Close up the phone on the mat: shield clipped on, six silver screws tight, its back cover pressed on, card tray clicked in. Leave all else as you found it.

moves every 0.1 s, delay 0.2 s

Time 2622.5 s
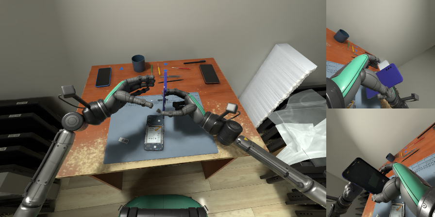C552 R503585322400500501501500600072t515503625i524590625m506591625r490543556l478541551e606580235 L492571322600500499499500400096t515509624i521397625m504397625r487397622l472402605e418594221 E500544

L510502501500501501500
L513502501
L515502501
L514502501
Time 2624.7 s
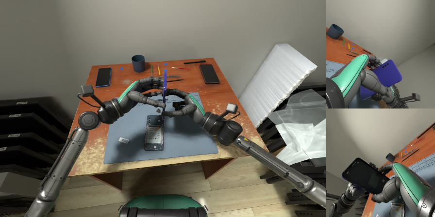C552 R503585322400500501501500600072t515503624i524590625m506590625r490543556l478541551e606581234 L501573323600502497497500400082t515509624i521412625m504412625r488412622l473418611e421596225 E500544

Lt500490503i500506501m500502500r500501500
Lt500485503i500509501m500503500r500502500
Lt500488502i500508500m500503500r500502500
Lt500489501i500509499m500504499
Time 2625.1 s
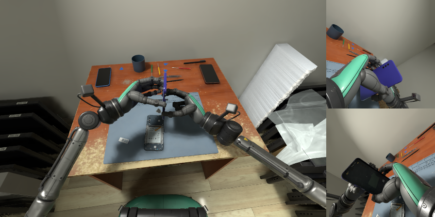C552 R503585322400500501501500600072t514503624i524590625m506590625r490543556l478541551e606581234 L501573323600501497497500400074t515502626i521414626m504413625r488413622l472410609e421596225 E500544

hold
Rt501508500i500497500m500496500 Lr500503500
Rt501500500i500501500m500500501 Lm500503500
Rt500499500m500501500
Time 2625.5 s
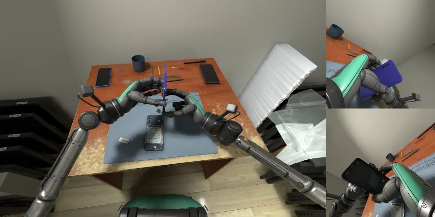C552 R503585322400500501501500600074t514502624i524590625m506590626r490543556l478541551e606581234 L501573323600501497497500400073t515502625i521415625m504413625r488413622l472410609e421596225 E500544

Rt500499500i500502500m500502500 Lt501488501m500504500
Rt500499500i500503500m500503499
Rt500498500i500503500m500503500
Rt501492500i500509500m500508500r500499504l500500502
Rt501489499i500510500m500509500l500499503
